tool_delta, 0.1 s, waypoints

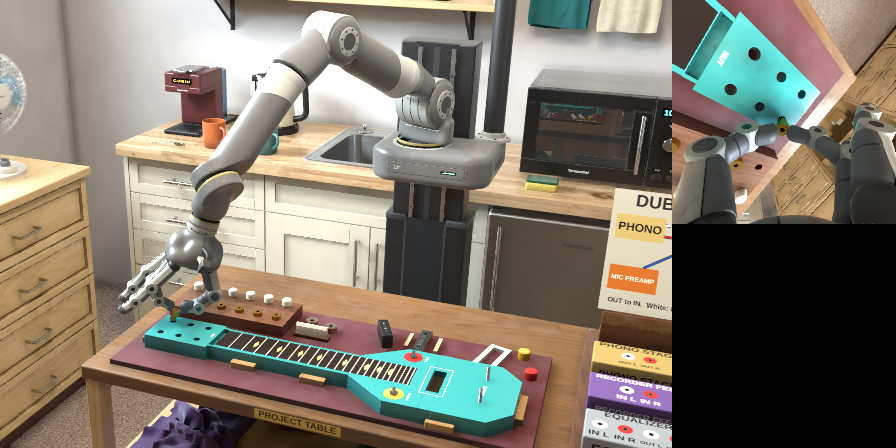R -307 741 1464, -32 94 -9, -90 -33 -28, 10, tips 0 -19 158, 30 103 174, 0 14 160, -30 98 176. Base. Camera 809, 1 35 94, 100 -2 0

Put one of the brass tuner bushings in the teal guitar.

R500499502501497500490t500505498i500505497m500495497r500500500 B500500500
